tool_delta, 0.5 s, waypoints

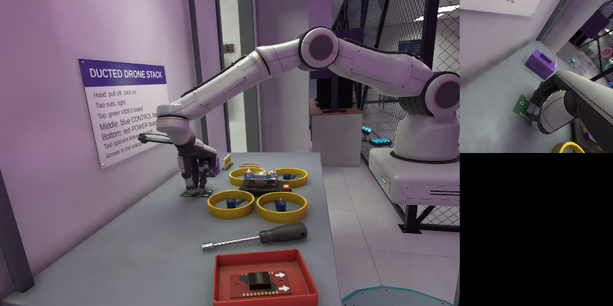R -142 331 864, 1 100 3, 26 -3 97, 27, tips 21 42 176, 33 91 178, 9 91 177, -14 58 85, -30 57 77. Base. Camera 1215, -2 25 97, 100 8 0

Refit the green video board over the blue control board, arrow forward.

R500501463500500500485t500509498i499497499m500496499r499503494l500501496 B500500500
